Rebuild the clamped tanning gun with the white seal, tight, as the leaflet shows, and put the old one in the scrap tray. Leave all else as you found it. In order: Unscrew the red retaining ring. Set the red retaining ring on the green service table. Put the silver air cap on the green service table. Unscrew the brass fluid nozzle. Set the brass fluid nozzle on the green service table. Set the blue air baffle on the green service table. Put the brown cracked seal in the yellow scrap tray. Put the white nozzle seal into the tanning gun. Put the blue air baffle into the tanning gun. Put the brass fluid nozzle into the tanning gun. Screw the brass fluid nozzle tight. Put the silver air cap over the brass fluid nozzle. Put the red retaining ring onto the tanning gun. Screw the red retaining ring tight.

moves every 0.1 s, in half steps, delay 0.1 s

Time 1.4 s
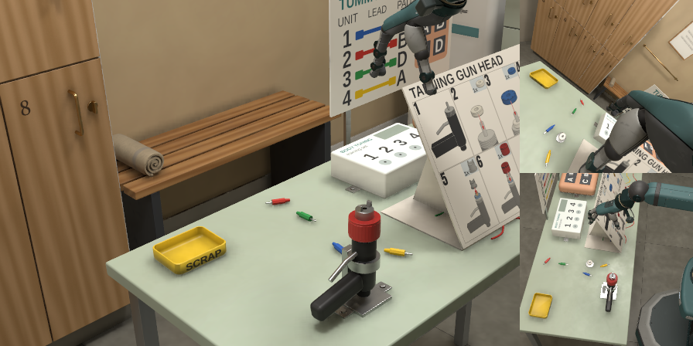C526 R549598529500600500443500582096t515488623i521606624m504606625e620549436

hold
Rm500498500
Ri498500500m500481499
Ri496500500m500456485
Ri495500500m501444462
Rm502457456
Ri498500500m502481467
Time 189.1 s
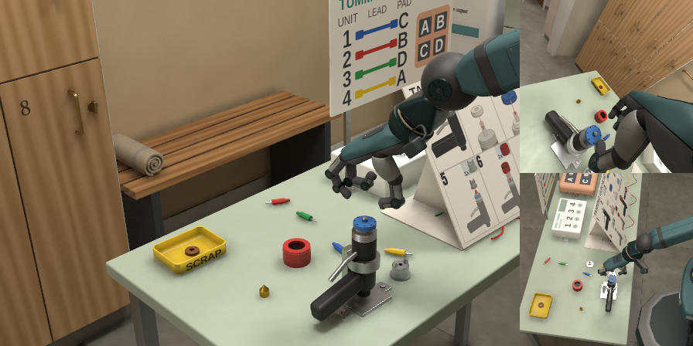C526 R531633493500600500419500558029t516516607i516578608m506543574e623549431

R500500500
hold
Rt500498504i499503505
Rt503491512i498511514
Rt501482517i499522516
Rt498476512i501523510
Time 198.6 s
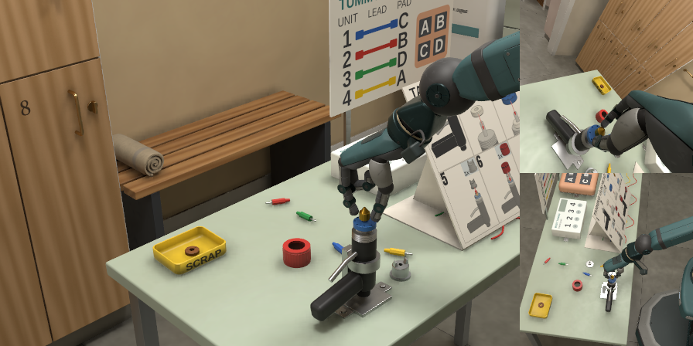C526 R530635493500600500419500558012t515527625i515565626m507544565e622549432

Rm500500503
Ri500499500m500500502
R500502500
R500506500m500500502
R500506500m500500502
Rm499500502
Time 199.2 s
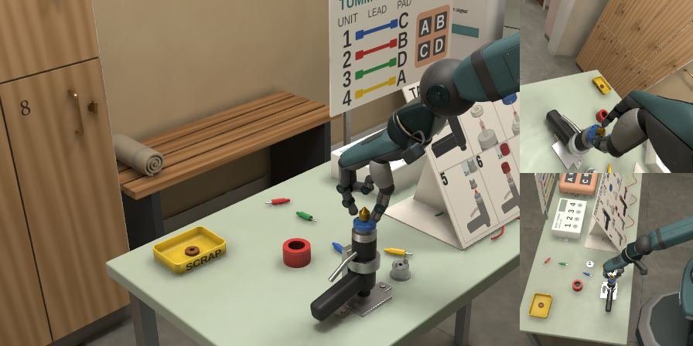C526 R530636493500600500419500558010t516528624i515565625m507543570e622549432

Rm499500502
Rm500500502
Rm500501502
Rt499503500i500495500
hold
Rt500503500i501495500
Rt500503501i501495500
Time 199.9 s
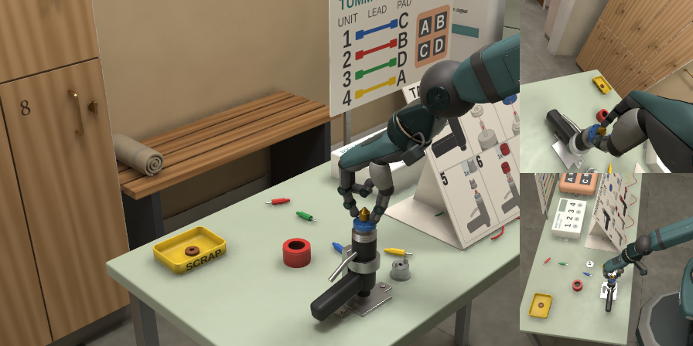C526 R530636493500600500419500558008t515530624i515563626m506543574e622549432

Rt500503500i500495500
Rt500499500i500499500
Rt500503498i500496498
Rt501507498i501492497m500500497
Rt501510497i502490496
Rm500500497
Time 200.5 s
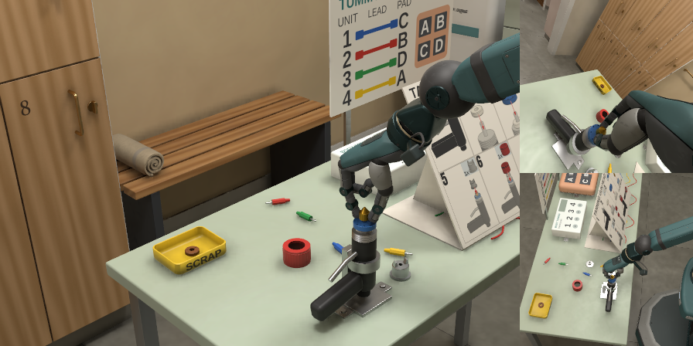C526 R530636493500600500419500558004t515532624i516558625m506544574e622549432

Ri502490497m500500497
Rt501509498m500500497
Rm500500497
Rm500500497
hold
Rm500500497
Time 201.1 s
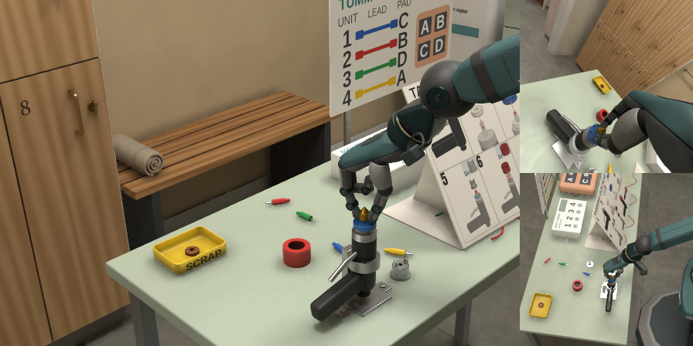C526 R530636493500600500419500558003t515533624i516558625m506544568e622549432

hold
Rm500500497
hold
hold
Rm500501498
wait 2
Rt501505498i501495498m500499502
Rt500496500i500504500m500499503
Rt498495500i501505500m500499504
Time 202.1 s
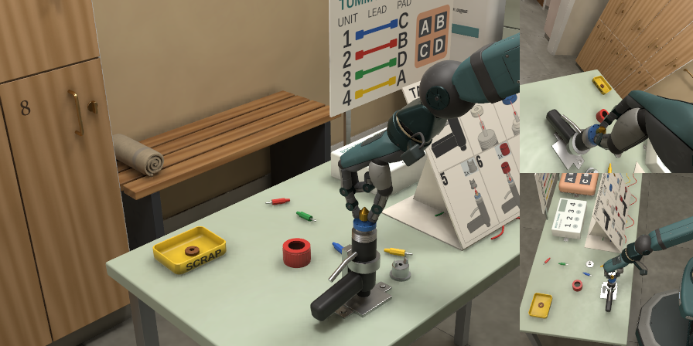C526 R530636493500600500419500558003t515533624i517558625m506545563e622549432

Rt494497500i505503500m500500503
Rt490501500i509499500m500500503
Rt489505500i511495500
Rt492507500i507493500m500500502
Rt499508500i501492499
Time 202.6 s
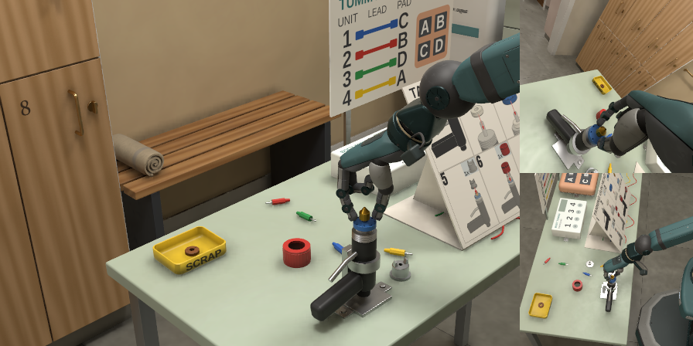C526 R530636493500600500419500558005t504532624i527559626m506544568e622549432

Rt506511499i495489497
Rt510511498i494488496m500500501
Rt510506500i495492498
Rt510506499i496493498
Ri496493497
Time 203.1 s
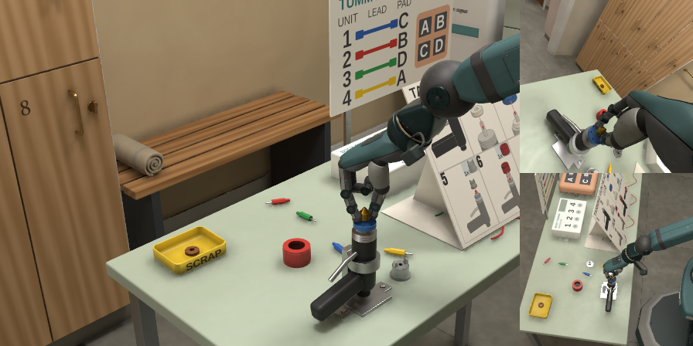C526 R530636493500600500419500558000t506537624i525553626m506544569e622549432

Rt510507498i496492496
Rt511508497i496492496
Ri496491496m500500501
Rt510510496i496490496
R502500500t510511496
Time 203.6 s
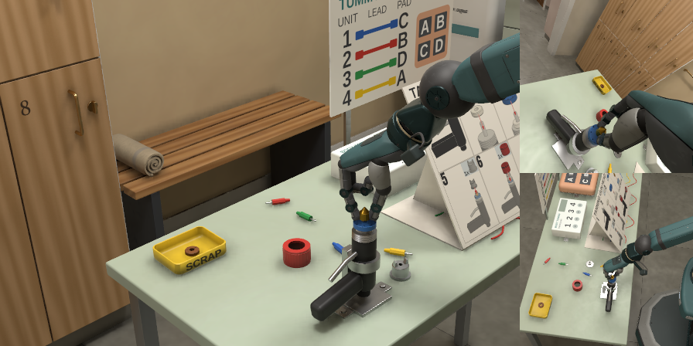C526 R530636493500600500419500558001t510534624i520556626m506544570e622549432

hold
Rt504499500i498501500
Rt502496500i498504500
Rt501495500i499505500
Rt497497499i503503499
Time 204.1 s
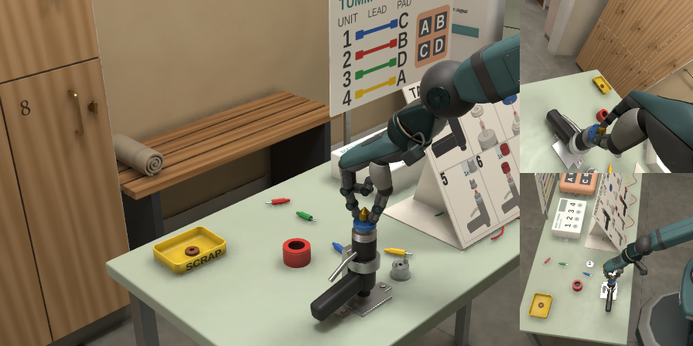C526 R530636493500600500419500558006t516531624i516560626m506544571e622549432

R500500500t491500500i508500500
Rt488505500i512496500
Rt489506500i510494500
Rt496508500i504493499
Rt504509499i498490498
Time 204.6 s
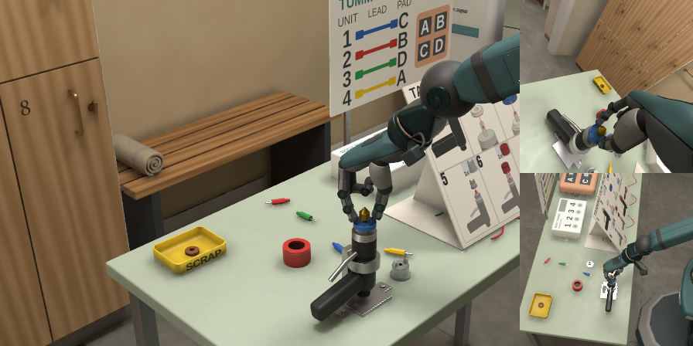C526 R530636493500600500419500558003t503533624i528558626m506544571e622549432

Rt509511499i494488497
Rt511507499i495491497
Ri495492497
hold
Rt509507498i495492496
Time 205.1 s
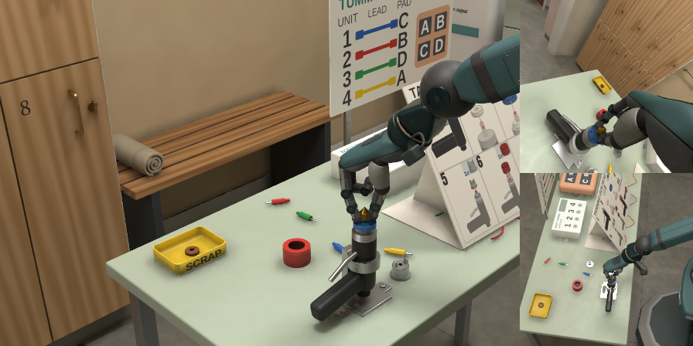C526 R530636493500600500419500558000t507537624i525554626m506544571e622549432

Rt510508497
Ri495491496
Rt510509497
Ri497489496
Rt509511496
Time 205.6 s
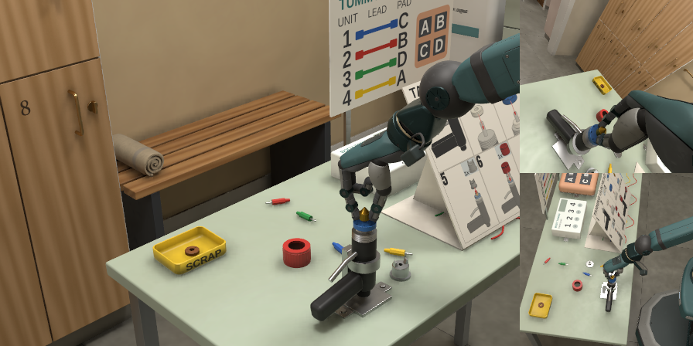C526 R530636493500600500419500558002t511534624i519557626m506544571e622549432

Rt504499499i497500499
Rt503497499i498503499
Rt502495500i499505500
Rt499497500i502503500
Rt493499500i506501500
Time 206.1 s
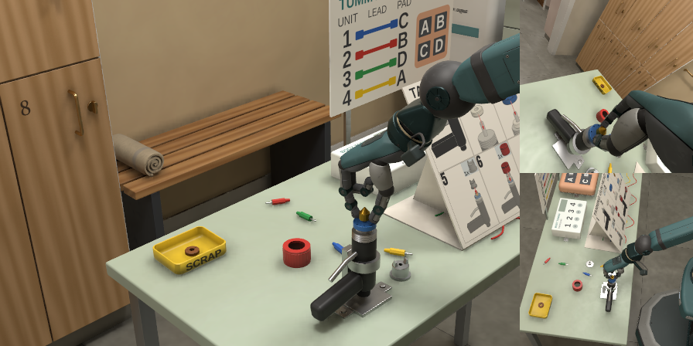C526 R530636493500600500419500558008t516530624i516561626m506544571e622549432

Rt489503500i511497500
Rt488506500i511494500
Rt493507500i507493500
Rt501509500i500492499
Rt507511499i495489497
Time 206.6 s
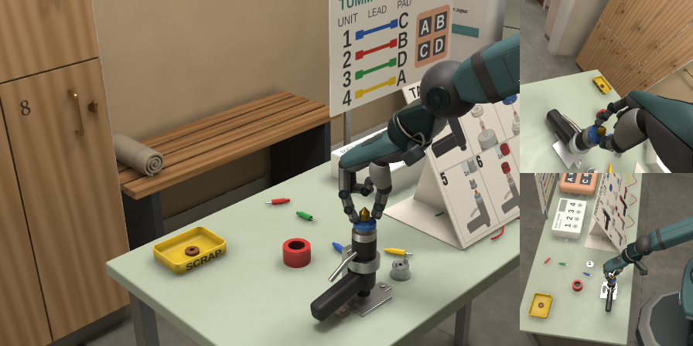C526 R530636493500600500419500558001t503534624i528556626m506544571e622549432

Rt510511498i494488496
Rt509506499i495492497
Rt509506499
Rt509506498i495492496
Rt510507498i495492496
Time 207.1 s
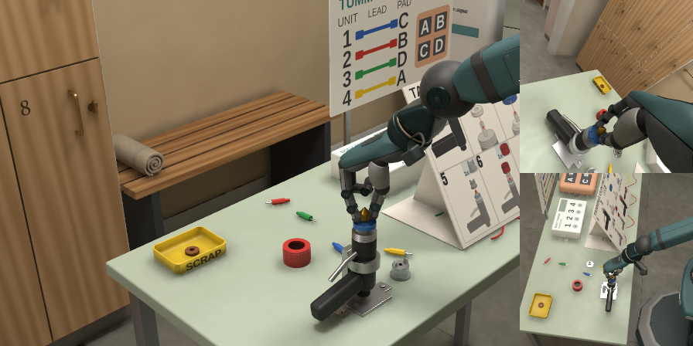C526 R530636493500600500419500558000t506537624i525554626m506544571e622549432

Rt510508497
Rt511509497i496491496
Ri497490496
Rt510511496
hold
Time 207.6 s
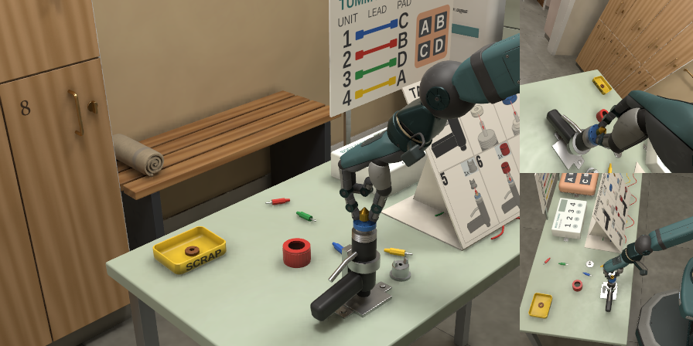C526 R530636493500600500419500558002t511534624i519557626m506544571e622549432

Rt504498500i498501500
Rt502495500i497504500
Ri499504500
Rt496497499i504502499
Rt490501500i509499500
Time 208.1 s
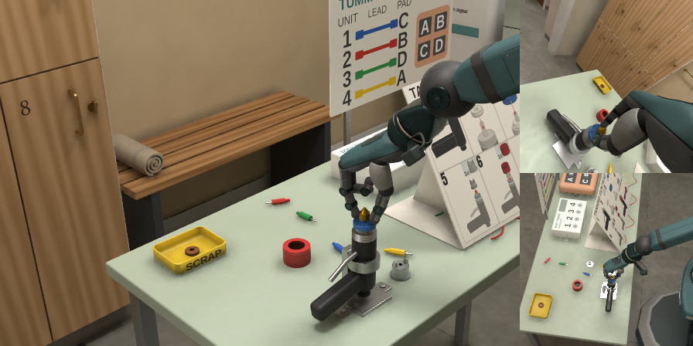C526 R530636493500600500419500558008t516529624i516561626m506544571e622549432

Rt487505500i511496500
Rt490507500i509494500
Rt498508500i503493499
Rt505510499i497490498
Rt510511498i494488496
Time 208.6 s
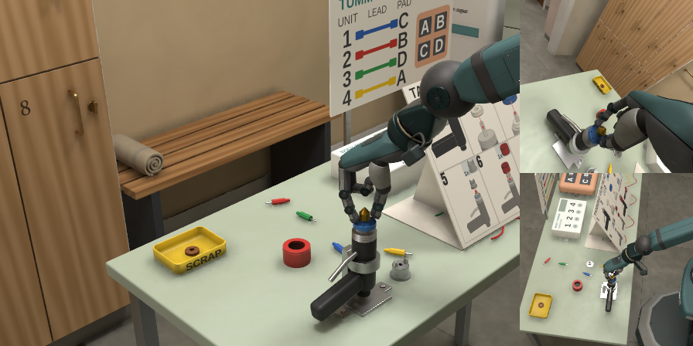C526 R530636493500600500419500558000t503535624i528556626m506544571e622549432

Rt510506499i495492497
hold
Rt509506499i495492497
Rt509507498
Rt510508497i495492496
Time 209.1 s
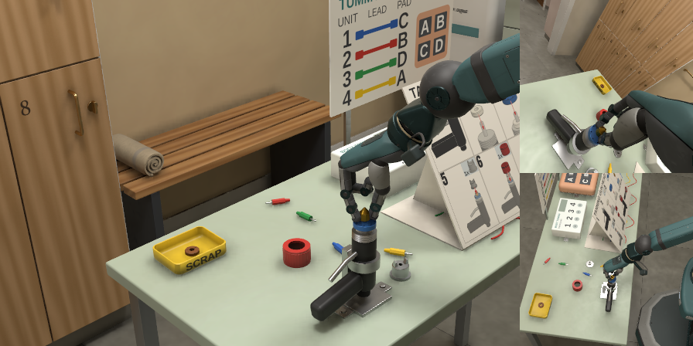C526 R530636493500600500419500558000t507537624i524555626m506544571e622549432

hold
Rt510509496i496490495
Rt510511497i497489496
Rt509511496
Rt504499500i498501500
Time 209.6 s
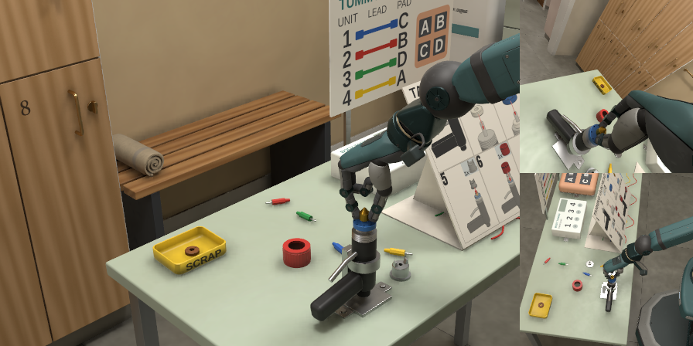C526 R530637493500600500419500558002t513533624i517558626m506544571e622549432

Rt502496500i499503500
Rt501495500i499504500
Rt498497500i502503500
Rt492500500i507500500
Rt488504500i511497500
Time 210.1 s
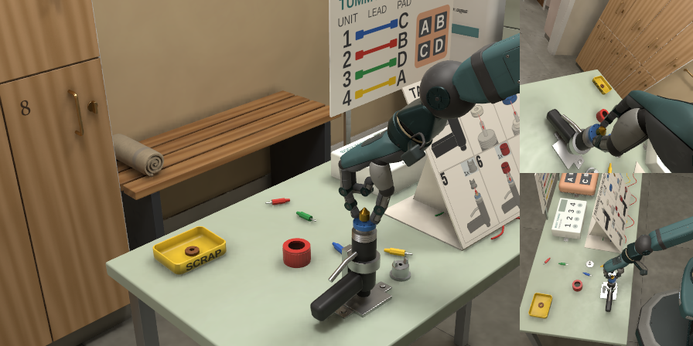C526 R530636493500600500419500558009t515529624i517562626m506544571e622549432

Rt488506500i511494500
Rt495507500i506493499
Rt503509499i499491498
Rt508511498i494489496
Rt510511498i494489496
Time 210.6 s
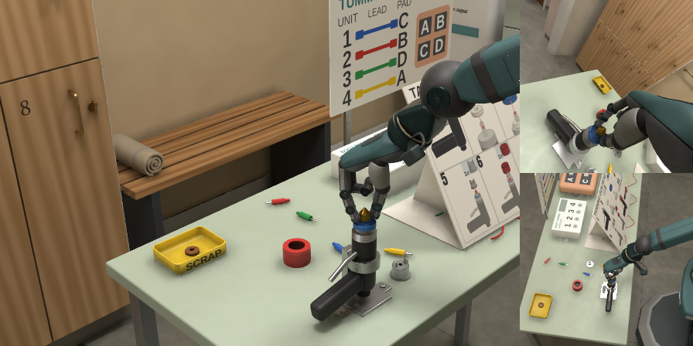C526 R530636493500600500419500558000t505537624i527554625m506544571e622549432

Rt509506499i495492497
Rt509506499i496492497
Rt510506498i496492497
Ri496492496
Rt510508497i495491496
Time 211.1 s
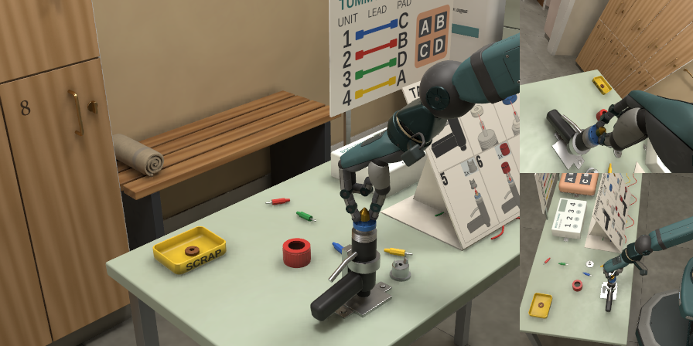C526 R530636493500600500419500558000t507536624i524555626m506544571e622549432

Rt510509497
Rt510510496i497490496
Ri498489496
Rt508512496
Rt503498500i498502500
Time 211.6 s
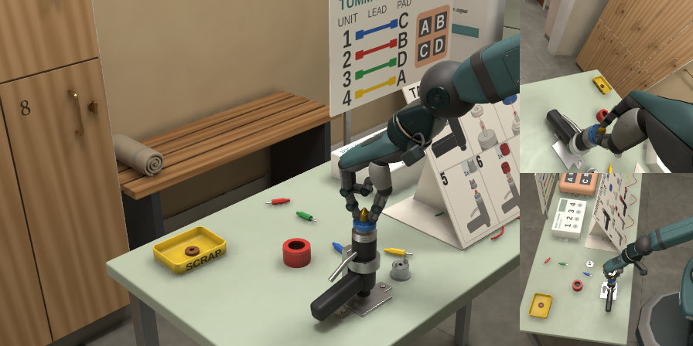C526 R530636493500600500419500558003t514533624i516558626m506544571e622549432

Rt502495500i500505500
Rt499495500i501504500
Rt494498500i505502500
Rt489502500i510498500
Rt487506500i511495500
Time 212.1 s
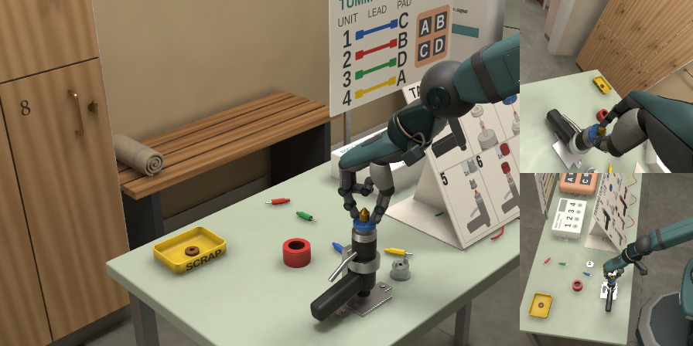C526 R530636493500600500419500558009t513529624i519562626m506544571e622549432

Rt492507500i508493500
Rt499508500i501492499
Rt507510499i496489497
Rt510511498i494488496
Rt510506499i495492497
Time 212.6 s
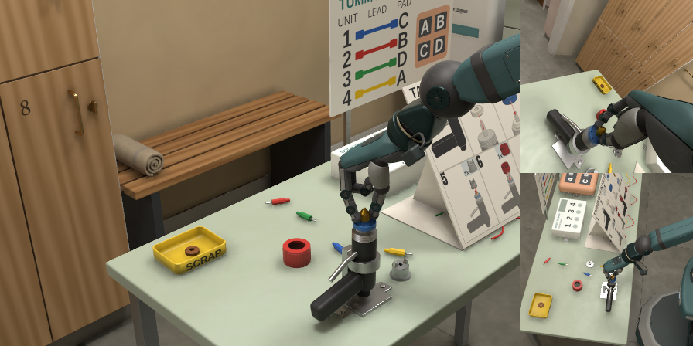C526 R530636493500600500419500558000t505538624i527553626m506544571e622549432

hold
Rt509506498i495492496
Rt510507498
Rt510508497i496491496
Rt510509497i496491496
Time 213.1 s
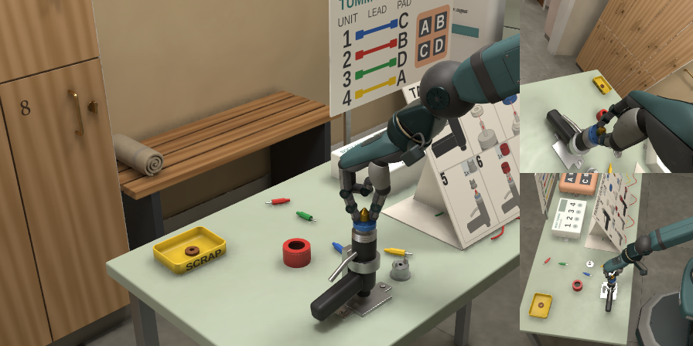C526 R530636493500600500419500558000t508535624i522556626m506544571e622549432

Ri496490496
Rt509511496
hold
Rt504499500i498501500
Rt502496500i498504500
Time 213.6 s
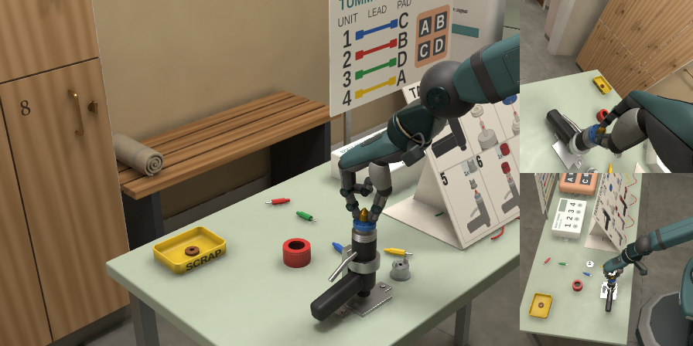C526 R530637493500600500419500558003t514533624i517558626m506544571e622549432

Rt501495500i499504500
Rt497497499i503503499
Rt491500500i508500500
Rt488504500i511496500
Rt489506500i510494500
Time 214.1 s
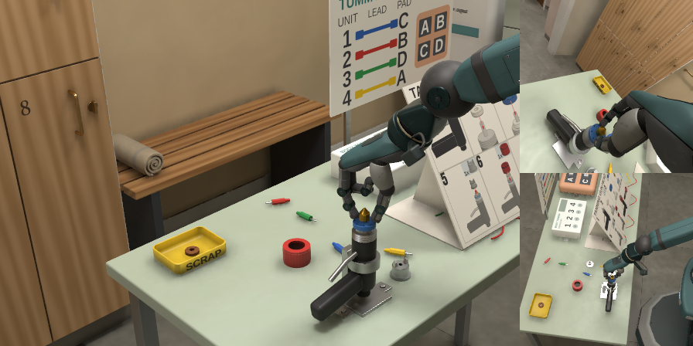C526 R530636493500600500419500558009t510529624i521562626m506544571e622549432

Rt496508500i505493499
Rt504510499i498491498
Rt509512499i494488497
Rt511507499i495491497
Ri495492497
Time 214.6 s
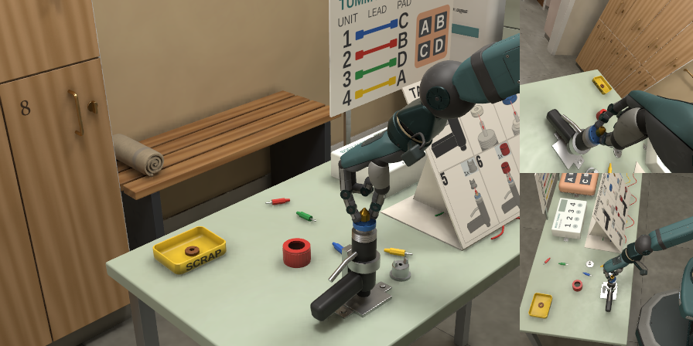C526 R530636493500600500419500558000t505538624i526554625m506544571e622549432

hold
Rt509507498
Rt510508497i496492496
Rt511508497i496491496
Rt511509497i496491496
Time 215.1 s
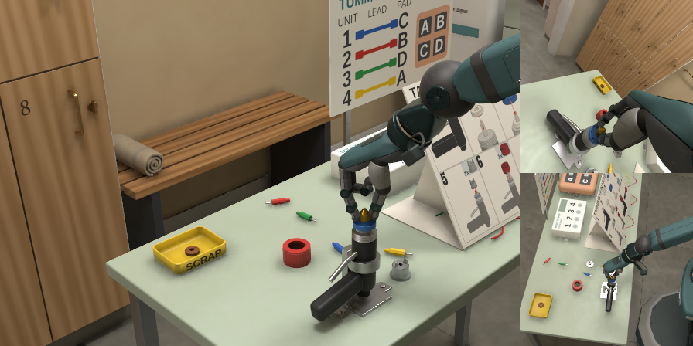C526 R530636493500600500419500558000t508536624i522556626m506544571e622549432

Ri496490496
Rt509511496
Rt504499500i497500500
Rt503497500i499503500
Rt501495500i499504500
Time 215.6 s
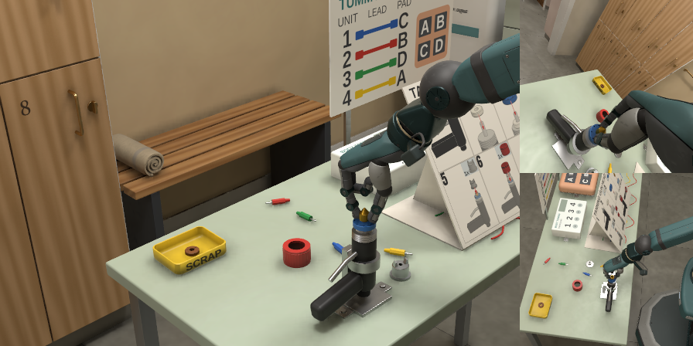C526 R530636493500600500419500558004t515532625i516559626m506544571e622549432

Rt499496499i502503499
Rt493499499i506501499
Rt489503500i511498500
Rt488506500i511495500
Rt493507500i507493500
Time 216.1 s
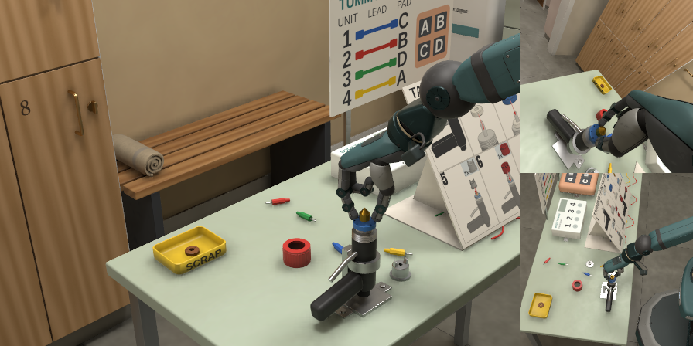C526 R530636493500600500419500558007t508530624i524561626m506544571e622549432

Rt501509500i500491499
Rt507511499i494489497
Rt509511498i493488496
Rt509506499i495492497
Rt509506499i496492497
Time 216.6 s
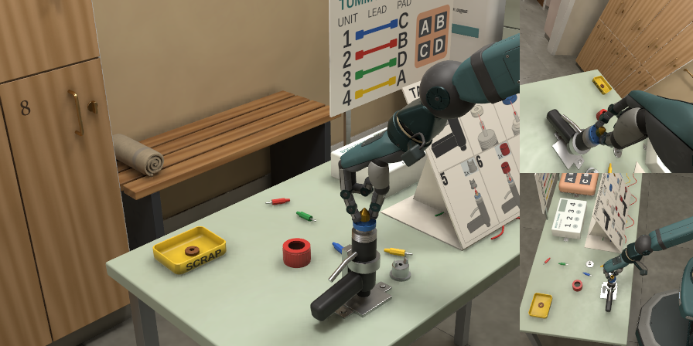C526 R530636493500600500419500558000t506538624i525554626m506544571e622549432

Rt510506498
Ri496492496
Rt511508497i496491496
Ri496491496
Rt510510497i496490496
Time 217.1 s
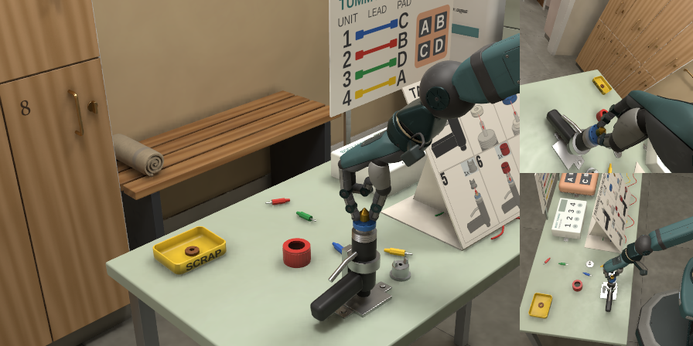C526 R530636493500600500419500558000t509535624i522556626m506544571e622549432

Rt509511496
hold
Rt503498500i498501500
Rt502495500i499504500
Rt500495500i500504500
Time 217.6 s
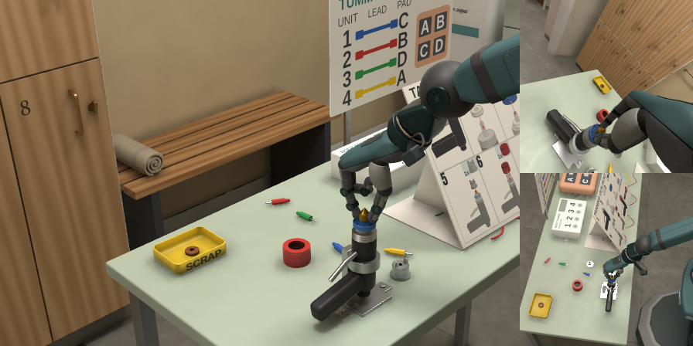C526 R530636493500600500419500558004t515532624i516559626m506544571e622549432

Rt496497499i505502499
Rt490501500i509499500
Rt488505500i512496500
Rt491507500i509494500
Rt498508500i503493499
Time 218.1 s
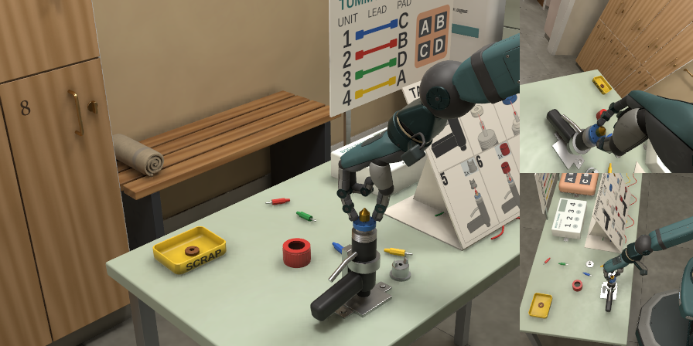C526 R530636493500600500419500558006t505531624i526559626m506544571e622549432

Rt505510499i496490498
Rt509511498i493488496
Rt510507499i495491497
Ri496492497
Ri496492497
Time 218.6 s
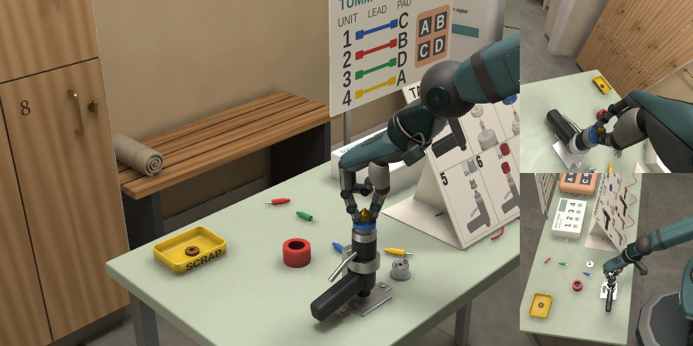C526 R530636493500600500419500558000t507537624i525554626m506544571e622549432

Rt509507498i495492496
Rt510508497
Ri496491496
Rt510510496i496490496
Rt510510496
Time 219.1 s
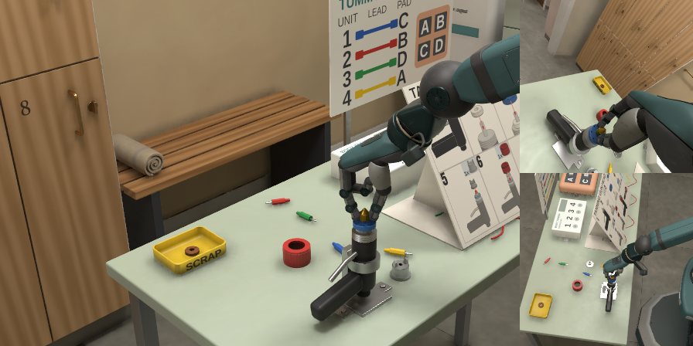C526 R530636493500600500419500558001t510535624i521557626m506544571e622549432

Rt509511496i498489496
Rt504499500i498501500
Rt502496500i498503500
Rt501495500i499504500
Rt498497500i503503500
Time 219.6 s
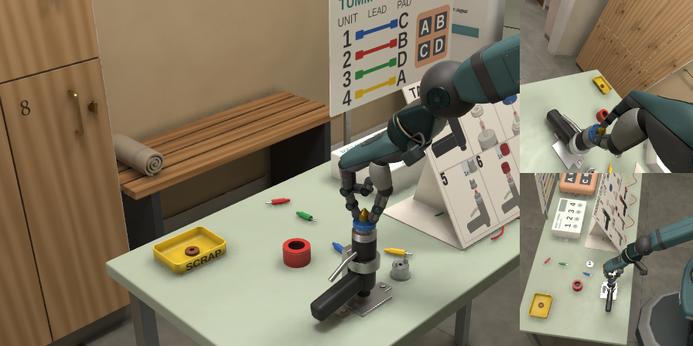C526 R530636493500600500419500558006t516531624i516560626m506544571e622549432

Rt492500500i507501500
Rt488504500i511497500
Rt488506500i510494500
Rt495507500i506493499
Rt503509499i499491498
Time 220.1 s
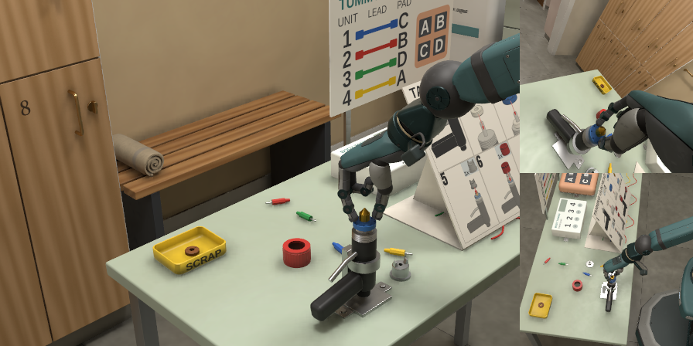C526 R530636493500600500419500558003t503533624i527558626m506544571e622549432

Rt509511498i495489496
Rt509511498i494489496
Rt509506499i495492497
Rt509506499
Rt510506498i496492497
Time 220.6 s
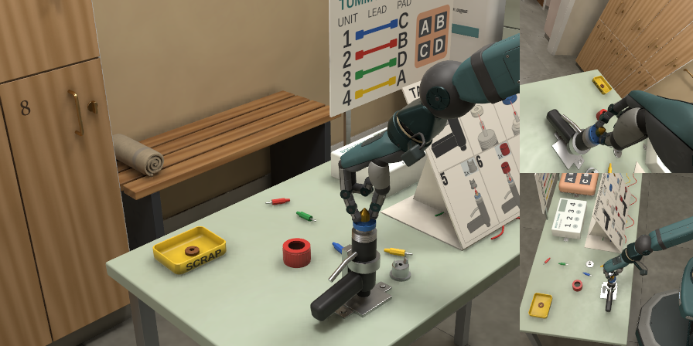C526 R530636493500600500419500558000t507537624i525554625m506544571e622549432

Ri496492496
Rt510508497i495491496
Rt510509497
Rt510510497i496490496
hold
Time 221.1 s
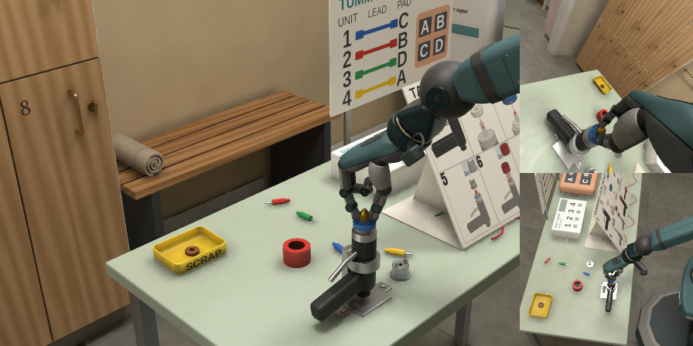C526 R530636493500600500419500558001t511534624i520557626m506544571e622549432

Rt508512496
Rt503498500i498502500
Rt502495500i499505500
Rt500495500i501504500
Rt495498500i506502500
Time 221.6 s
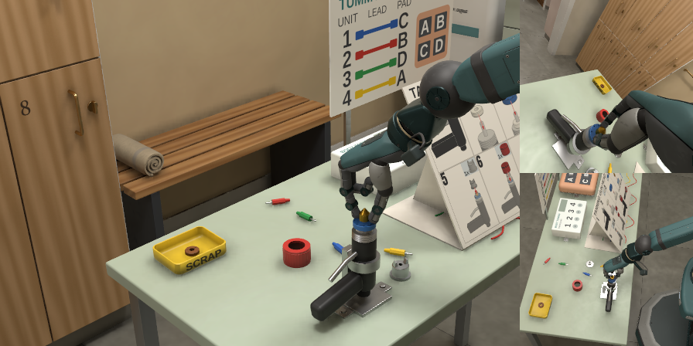C526 R530636493500600500419500558006t516531625i516560626m506544571e622549432

Rt490502500i510498500
Rt487506500i511495500
Rt491507499i507493499
Rt499508499i501492499
Rt507510499i496490498
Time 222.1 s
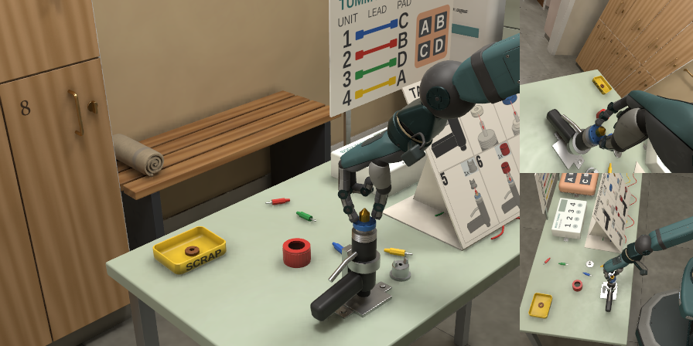C526 R530636493500600500419500558003t503533625i528558626m506544571e622549432

Rt510511499i494488497
Rt510506499i495492497
hold
Ri496492496
Rt510507498i496492496
